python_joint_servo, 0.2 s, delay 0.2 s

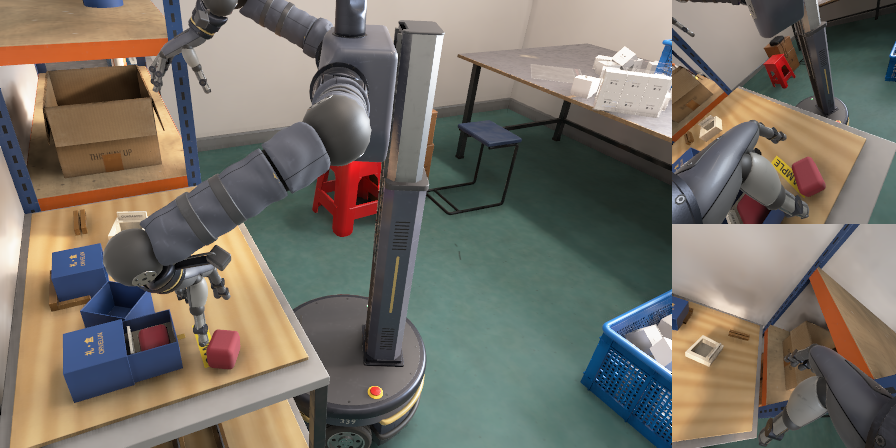R joints 114 14 -83 111 -101 98 -84, 439 40 313, 0 0 -100, 100 0 0, 96, tips 15 -12 123, 21 106 124, 4 106 125, -13 107 122, -28 104 102. L joints 7 105 -39 78 141 -91 -119, 268 576 107, -20 1 -98, 5 100 0, 95, tips 15 9 124, 24 -99 126, 7 -103 125, -10 -40 66, -21 -39 59. Torso joints 670. Base. Camera 81 1177 676, -1 -84 -54, -100 -1 4
right.servo_j([1.989, 0.238, -1.455, 1.933, -1.756, 1.705, -1.472])
right.gripper.move(0.096)
right.move_thumb(0.015, -0.012, 0.123)
right.move_index(0.021, 0.106, 0.124)
right.move_middle(0.004, 0.106, 0.125)
right.move_ring(-0.013, 0.107, 0.122)
right.move_little(-0.028, 0.104, 0.102)
left.servo_j([0.130, 1.832, -0.683, 1.360, 2.462, -1.595, -2.082])
left.gripper.move(0.095)
left.move_thumb(0.015, 0.009, 0.124)
left.move_index(0.024, -0.099, 0.126)
left.move_middle(0.007, -0.103, 0.125)
left.move_ring(-0.010, -0.040, 0.066)
left.move_little(-0.021, -0.039, 0.059)
torso.move(0.670)
base.move(0.000, 0.000, 0.000)

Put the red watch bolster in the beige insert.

right.servo_j([1.990, 0.236, -1.455, 1.932, -1.757, 1.705, -1.471])
left.servo_j([0.141, 1.847, -0.733, 1.352, 2.465, -1.609, -2.139])
left.move_index(0.024, -0.103, 0.126)
